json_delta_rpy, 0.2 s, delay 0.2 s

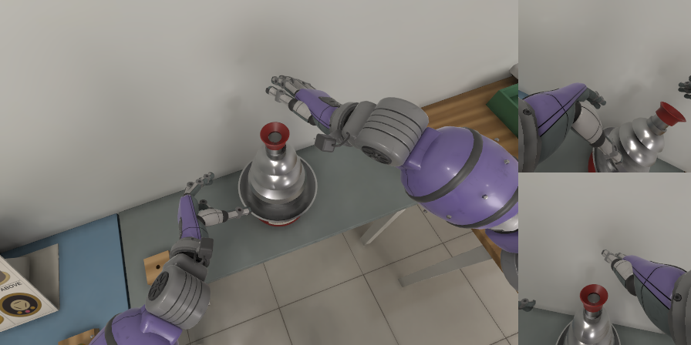R 703 71 360, 15 48 -86, 98 4 20, 30, tips 58 103 74, 27 143 96, 5 153 102, -18 145 97. L 623 209 288, 52 -67 -53, -78 -62 3, 93, tips 15 7 124, 24 -101 125, 7 -101 125, -10 -40 66. Base. Camera 377 139 825, 47 -1 -88, -16 -98 -8

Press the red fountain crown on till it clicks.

{"right": {"position": {"x": -1.3, "y": 4.2, "z": -11.2}, "rotation": {"roll": -3.6, "pitch": -5.9, "yaw": 5.0}}, "left": {"grip": 0.98}}
